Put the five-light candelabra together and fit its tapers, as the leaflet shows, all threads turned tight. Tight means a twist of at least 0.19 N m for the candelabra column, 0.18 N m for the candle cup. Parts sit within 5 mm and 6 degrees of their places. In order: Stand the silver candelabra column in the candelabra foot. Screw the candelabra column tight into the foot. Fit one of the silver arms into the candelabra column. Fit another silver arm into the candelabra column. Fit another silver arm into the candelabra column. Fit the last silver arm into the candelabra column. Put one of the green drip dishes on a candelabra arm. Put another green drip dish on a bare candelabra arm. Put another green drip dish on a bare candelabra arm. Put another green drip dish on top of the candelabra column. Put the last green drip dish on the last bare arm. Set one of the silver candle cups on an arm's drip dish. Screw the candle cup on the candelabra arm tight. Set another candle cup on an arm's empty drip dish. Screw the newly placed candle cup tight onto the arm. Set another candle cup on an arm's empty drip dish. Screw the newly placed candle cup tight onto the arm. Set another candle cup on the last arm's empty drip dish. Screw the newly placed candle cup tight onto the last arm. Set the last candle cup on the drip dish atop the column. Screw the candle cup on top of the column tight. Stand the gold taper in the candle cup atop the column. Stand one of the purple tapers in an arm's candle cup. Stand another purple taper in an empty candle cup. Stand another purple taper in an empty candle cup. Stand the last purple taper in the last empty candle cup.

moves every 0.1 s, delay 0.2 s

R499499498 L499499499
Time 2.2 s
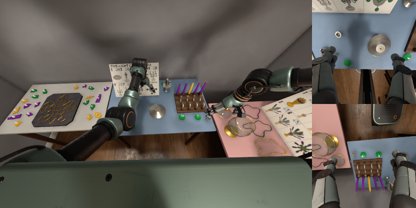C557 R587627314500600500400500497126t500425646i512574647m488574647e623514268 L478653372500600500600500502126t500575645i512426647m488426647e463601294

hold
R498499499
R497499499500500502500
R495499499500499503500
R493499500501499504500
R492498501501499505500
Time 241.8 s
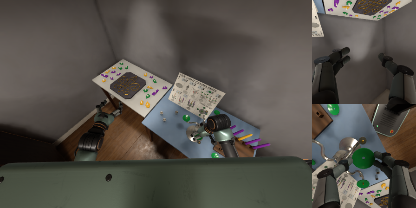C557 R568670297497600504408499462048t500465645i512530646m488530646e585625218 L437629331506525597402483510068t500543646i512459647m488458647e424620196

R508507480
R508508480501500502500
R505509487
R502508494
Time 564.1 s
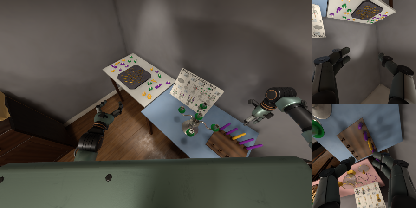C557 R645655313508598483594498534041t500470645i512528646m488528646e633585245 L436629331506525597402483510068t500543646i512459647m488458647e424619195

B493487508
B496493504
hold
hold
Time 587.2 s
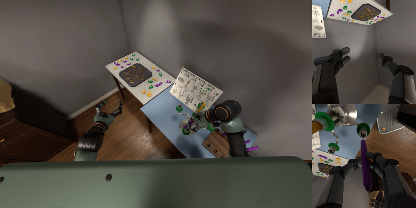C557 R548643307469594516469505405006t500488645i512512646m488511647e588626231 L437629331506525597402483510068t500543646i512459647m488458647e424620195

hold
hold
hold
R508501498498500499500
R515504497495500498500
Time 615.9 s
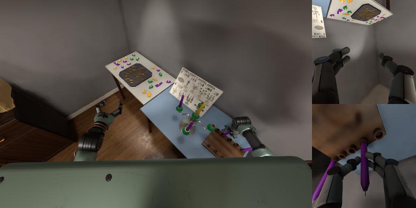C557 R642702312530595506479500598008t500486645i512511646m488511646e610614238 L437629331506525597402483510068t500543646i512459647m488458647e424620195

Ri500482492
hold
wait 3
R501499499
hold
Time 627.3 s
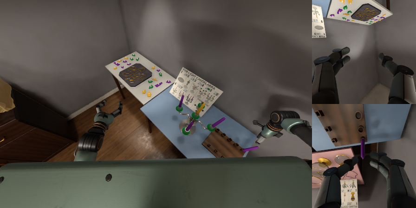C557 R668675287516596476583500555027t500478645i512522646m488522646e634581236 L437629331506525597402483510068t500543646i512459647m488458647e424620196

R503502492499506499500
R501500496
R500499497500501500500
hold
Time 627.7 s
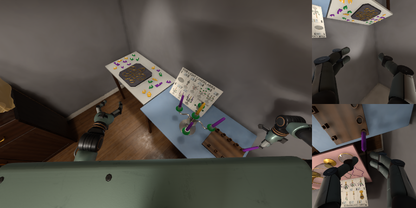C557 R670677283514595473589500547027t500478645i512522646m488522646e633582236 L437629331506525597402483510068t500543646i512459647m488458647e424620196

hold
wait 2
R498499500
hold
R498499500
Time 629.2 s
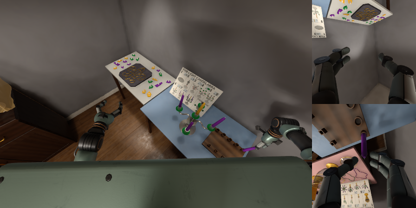C557 R670686283512595471592500538027t500477645i512522646m488522646e628593238 L437629331506525597402483510068t500543646i512459647m488458647e424620196

R499522499
R499521499
R498516500
R499509500
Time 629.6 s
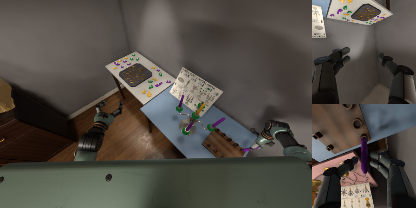C557 R670696283511595471593501538027t500478645i512522646m488522646e622602244 L437629331506525597402483510068t500543646i512459647m488458647e424620196

R499504499
R499502499
R499500499
hold
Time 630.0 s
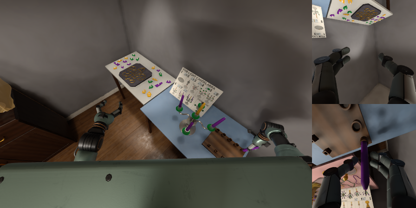C557 R670701283511595471592500538027t500477645i512522646m488522646e618605248 L437629331506525597402483510068t500543646i512459647m488458647e424620195

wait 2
Rt500504500i500496500m500497500
Rm500496500
Rt500505500i500496500
Rt500505500i500495500m500496500
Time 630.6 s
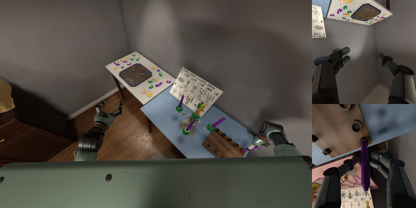C557 R670702283512595471592500538026t500478645i512521646m488521646e618605248 L437629331506525597402483510068t500543646i512459647m488458647e424620195

Rt500504500m500496500
Rt500505500i500496500m500496500
Rt500504500i500495500m500496500
Rt500505500m500496500
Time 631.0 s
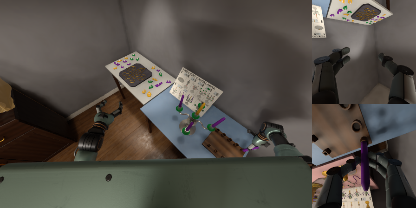C557 R670702283512595471592500538015t500484645i512516646m488517646e618605248 L437629331506525597402483510068t500543646i512459647m488458647e424620195

Rt500499500i500501500m500496500
Rt500501499i500498499m500501500
Rt500510496i500491497m500494498
Rt500519491i500485494m500488495
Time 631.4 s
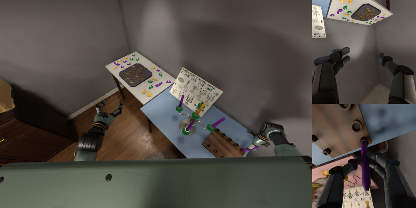C557 R670701283512595471592500538010t500486646i512514647m488513647e618605248 L437629331506525597402483510068t500543646i512459647m488458647e424620195

Rt500521489i500483493m500485493
Rt500520490
Ri500482492m500486494
Rt500520490
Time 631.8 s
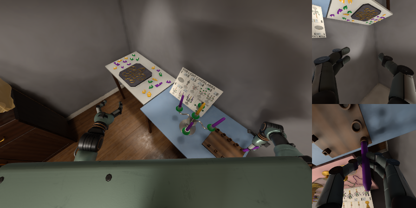C557 R670702283512595471592500538006t500489645i512513646m488512646e618605248 L437629331506525597402483510068t500543646i512459647m488458647e424620195

R500498499i500481492m500486494
hold
Rt500521489m500485493
Rt500522488i500480491
R499491500m500484493
R499483499
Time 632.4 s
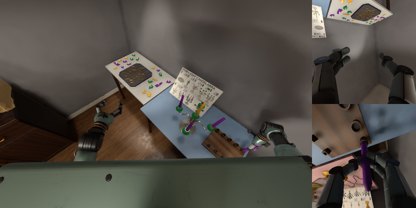C557 R670702283512595471592500538006t500489645i512513646m488512646e618605248 L437629331506525597402483510068t500543646i512459647m488458647e424620195

R499478498
R498474500500497501500
R493467505500484504500
R486461513500470508500
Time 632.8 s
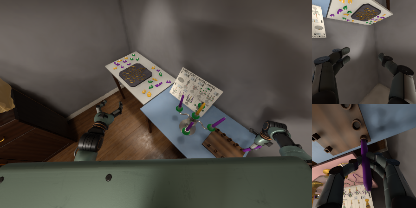C557 R670696283512595471592500538006t500489645i512513646m488511646e621602244 L437629331506525597402483510068t500543646i512459647m488458647e424620195

R474460524501459511500
R465461535502454512500
R459465541502454511500
R457469544502457509500
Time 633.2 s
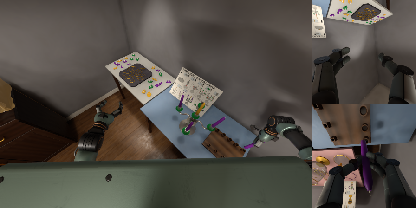C557 R665682289513596477571507570006t500489644i512513646m488511646e629590237 L437629331506525597402483510068t500543646i512459647m488458647e424620196

R456470546504459507500
R457472544504462505500
R456472545505463504500
R456473544505465503500
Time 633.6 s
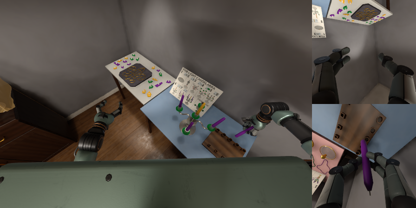C557 R648669307512599488514510598006t500489644i512513646m488511646e632586239 L437629331506525597402483510068t500543646i512459647m488458647e424620195

R456473544505466501500
R456473544506468500500
R457473544506471499500
R456473545506472499500
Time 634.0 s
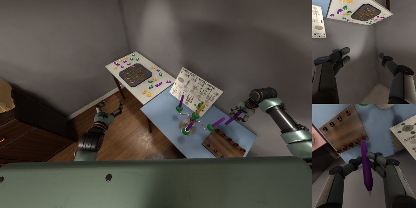C557 R629657327510599501462503592006t500489644i512513646m488511646e625597247 L437629331506525597402483510068t500543646i512459647m488458647e424620196

R456474545506474498500
R456475544506475497500
R458480541506477496500
R462485538506477496500t500521489
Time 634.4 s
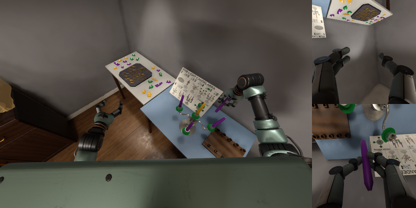C557 R609645348509599515425497566006t500489644i512513646m488511646e605612266 L437629331506525597402483510068t500543646i512459647m488458647e424620195

R473496526505480496500
R485504514504484496500
R493506505502490498500
R497504502501494499500
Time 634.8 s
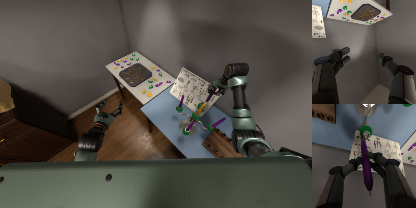C557 R596641362508597524410497543006t500489644i512513646m488511646e593615274 L437629330506525597402483510068t500543646i512459647m488458647e425619195

R499501501501497499500
R499500500
R498500499501499500500
R499499499
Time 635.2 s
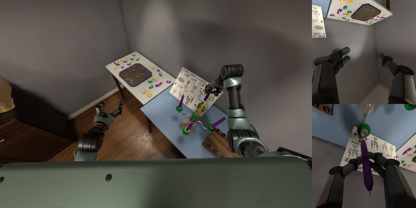C557 R594643364508596526405499532006t500489644i512513646m488511646e590616275 L437629330506525597402483510068t500543646i512459647m488458647e424619195

R500499499500500500500
R500498499
hold
hold
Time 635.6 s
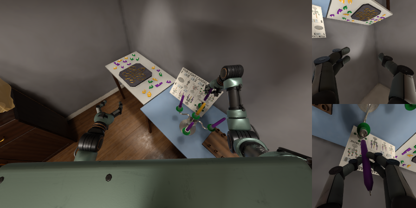C557 R594643364508596527405499532006t500489644i512513646m488511646e591616274 L437629330506525597402483510068t500543646i512459647m488458647e424619195

hold
Ri500479490
hold
R501499498
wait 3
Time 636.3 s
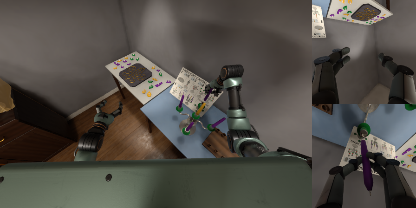C557 R594643364508596527405499532006t500489644i512513646m488511646e591616274 L437629330506525597402483510068t500543646i512459647m488458647e424619195

R498500490499500503500
R497502483498500506500
R498504485498500505500
R499505491499500503500
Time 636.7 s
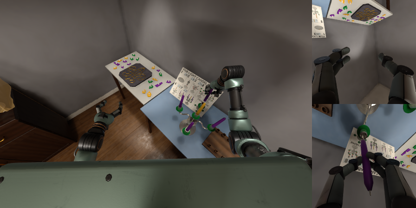C557 R594644362505596526405496532006t500489644i512513646m488511646e592616273 L437629330506525597402483510068t500543646i512459647m488458647e424619195

R499504496499500502500
R499502498
R499500499
R499500499
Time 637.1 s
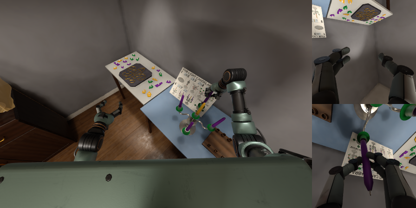C557 R593646359501597524406493532006t500489644i512513646m488511646e595616270 L437629331506525597402483510068t500543646i512459647m488458647e424619195

Rt500520490
hold
hold
hold
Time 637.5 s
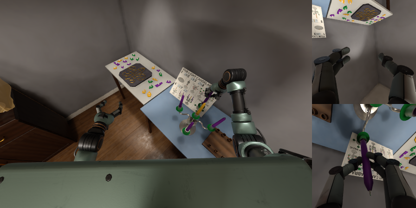C557 R593646359501597524406493532006t500489644i512513646m488511646e595616270 L437629330506525597402483510068t500543646i512459647m488458647e424619195

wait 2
R499500499
R499502499501500500500
R500503499
R500502499
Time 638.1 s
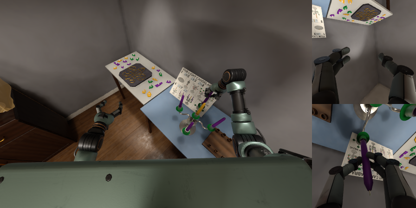C557 R593646359501597524406493532006t500489645i512513646m488511646e595616270 L437629331506525597402483510068t500543646i512459647m488458647e424619195

R500502499
R499503498
R499504498
R499505499
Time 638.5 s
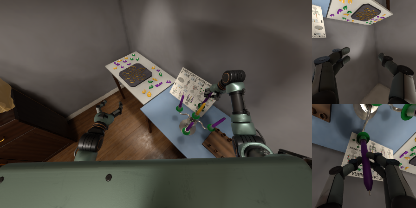C557 R593648359501597525406492532006t500489645i512513646m488511646e595617269 L437629331506525597402483510068t500543646i512459647m488458647e424619195

R500505499
R500505498
R500505498
R499505499
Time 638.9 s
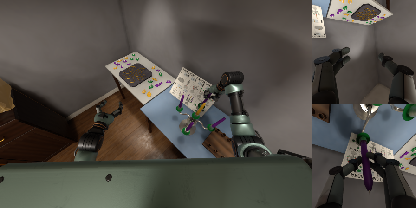C557 R593651359501597525406492532006t500489645i512513646m488511646e594617269 L437629331506525597402483510068t500543646i512459647m488458647e424619195

R499504499
R499503499
hold
R500501498
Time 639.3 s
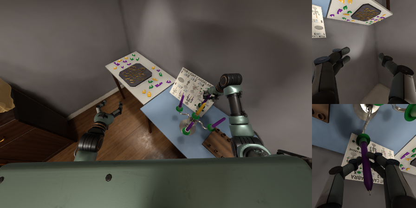C557 R593653359501597525406492532006t500489645i512513646m488511646e593618268 L437629331506525597402483510068t500543646i512459647m488458647e424619195

R500499499
hold
hold
hold
hold
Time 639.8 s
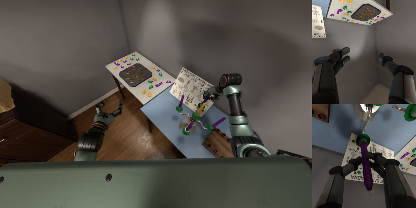C557 R593653359501597525406493532006t500489645i512513646m488511646e593618268 L437629331506525597402483510068t500543646i512459647m488458647e424620195

hold
R500499498t500510496i500489496m500492497
Rt500501500i500499500m500499500
Rt500499500i500501500m500501500
Rt500498500i500503500m500503500
Rt500497499i500503499m500504499
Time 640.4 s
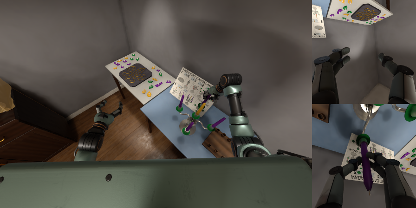C557 R593653359501597525406493532008t500488645i512514647m488512646e594618268 L437629331506525597402483510068t500543646i512459647m488458647e424619195

Rt500491500i500508500m500508500
Rt500491500m500509500
Ri500504500m500506501
Rm500502501
hold
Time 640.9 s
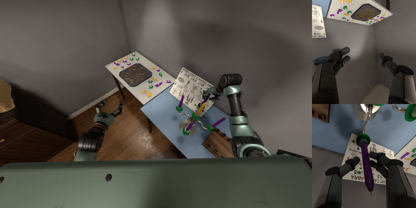C557 R593653359501597525406493532025t500479645i512522647m488521646e593618268 L437629331506525597402483510068t500543646i512459647m488458647e424619195

hold
hold
R498492495
R497485491
R496480488
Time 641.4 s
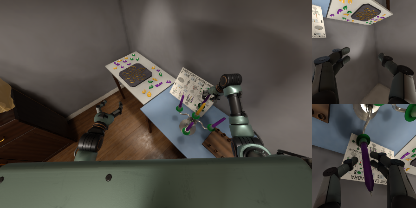C557 R593653359501597525406493532027t500477645i512522646m488522647e593618268 L437629331506525597402483510068t500543646i512459647m488458647e424619195

R495478485
R494474483
R494470481
R495466479499496499500
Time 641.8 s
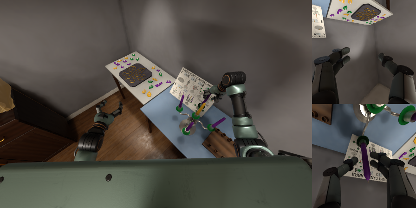C557 R591645353501597525406493532027t500477645i512522646m488522647e598617265 L437629331506525597402483510068t500543646i512459647m488458647e424619195

R496465478498493499500
R498477485498495499500
R500490493
hold
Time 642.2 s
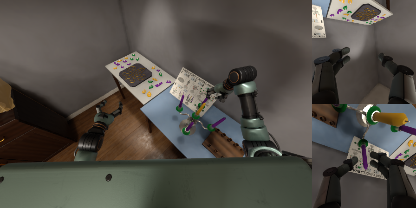C557 R589633346501597524404494527027t500477645i512522646m488522647e603614264 L437629331506525597402483510068t500543646i512459647m488458647e424619195

hold
hold
R499499499
R507495495499497500500t500491501i500509500m500509500
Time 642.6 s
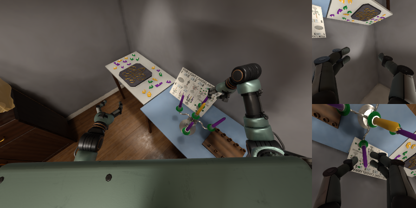C557 R589631345501597523404495526027t500477645i512522646m488522647e605613264 L437629331506525597402483510068t500543646i512459647m488458647e424620195

R521487487497492499500t500483501i500517500m500517500
R537483481494489498500t500476500i500524500m500524500
R550484479492490499500
R550487481491494500500
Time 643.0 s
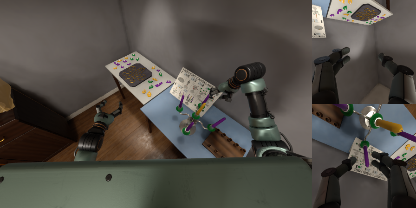C557 R593628343500598521402496521042t500470646i512529647m488529647e611608262 L437629331506525597402483510068t500543646i512459647m488458647e424619195

R542488485493497500500
R526492490495498500500i500502500
R510495495
R500498498499500500500
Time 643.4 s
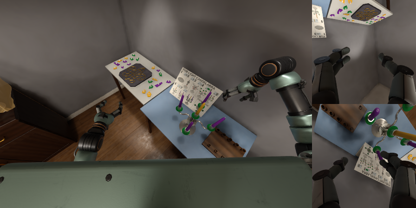C557 R612623335500600510401499511077t500452645i512546647m488546647e628589256 L436629331506525597402483510068t500543646i512459647m488458647e423620196

hold
hold
hold
hold
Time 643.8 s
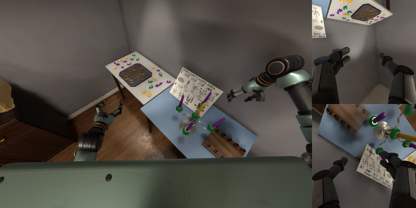C557 R616622334499600507401499511078t500452645i512547647m488547647e630586255 L437629331506525597402483510068t500543646i512459647m488458647e424620195

hold
hold
hold
hold
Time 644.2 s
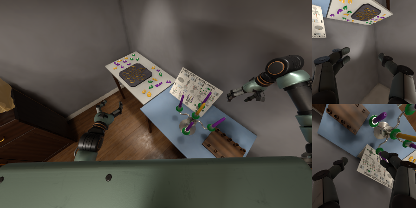C557 R615622334499600507401499511078t500452645i512547647m488547647e630586255 L437629331506525597402483510068t500543646i512459647m488458647e424620195

hold
hold
hold
hold
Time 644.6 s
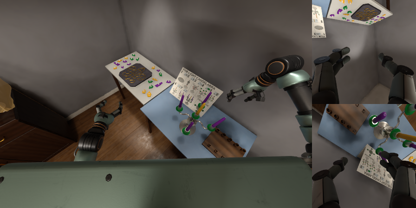C557 R615622334500600507401499511078t500452645i512547647m488547647e630586255 L437629331506525597402483510068t500543646i512459647m488458647e424620195

hold
hold
hold
hold
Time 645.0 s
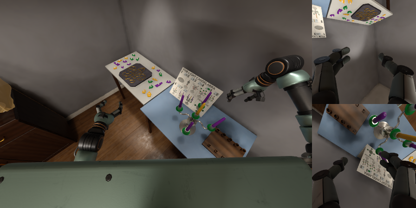C557 R615622334500600507401499511078t500452645i512547647m488547647e630586255 L437629331506525597402483510068t500543646i512459647m488458647e424620195

done
